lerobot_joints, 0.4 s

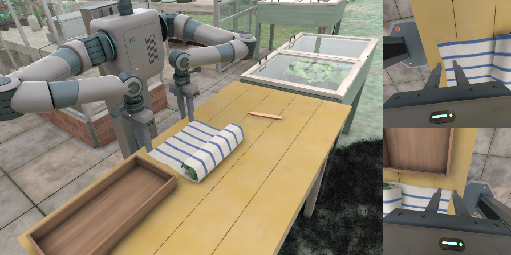R joints 97 65 -107 138 -96 81 -16, 412 -306 54, 0 0 -100, -100 1 0, 36. L joints 80 8 -86 118 -98 97 20, 413 -63 54, 0 0 -100, 100 0 0, 36. Torso joints 639. Base. Camera 1078 -732 636, -58 60 -56, 76 64 -9
{"right_j1.pos": 97.4, "right_j2.pos": 64.6, "right_j3.pos": -107.0, "right_j4.pos": 137.8, "right_j5.pos": -95.7, "right_j6.pos": 80.6, "right_j7.pos": -16.0, "right_grip.pos": 28, "left_j1.pos": 79.7, "left_j2.pos": 7.6, "left_j3.pos": -86.4, "left_j4.pos": 118.4, "left_j5.pos": -98.2, "left_j6.pos": 96.9, "left_j7.pos": 19.8, "left_grip.pos": 28, "t1.pos": 639.1, "forward.pos": 0.0, "left.pos": 0.0, "turn_left.pos": 0.0}

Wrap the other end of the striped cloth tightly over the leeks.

{"right_j1.pos": 91.1, "right_j2.pos": 58.3, "right_j3.pos": -108.3, "right_j4.pos": 135.5, "right_j5.pos": -101.7, "right_j6.pos": 77.6, "right_j7.pos": -11.7, "right_grip.pos": 28, "left_j1.pos": 75.9, "left_j2.pos": 12.7, "left_j3.pos": -89.7, "left_j4.pos": 120.4, "left_j5.pos": -103.1, "left_j6.pos": 94.5, "left_j7.pos": 17.1, "left_grip.pos": 28, "t1.pos": 639.2, "forward.pos": -0.1, "left.pos": -0.1, "turn_left.pos": 0.0}
